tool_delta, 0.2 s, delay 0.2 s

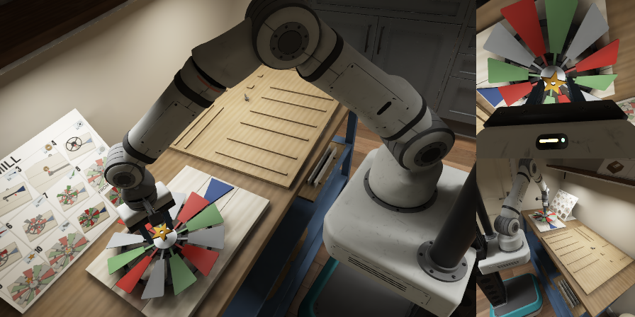R -273 651 443, -1 100 -1, -78 -1 -63, 45. Base. Camera 744, -9 70 71, 99 13 0

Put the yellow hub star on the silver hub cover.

R500500509500500501491 B500500500
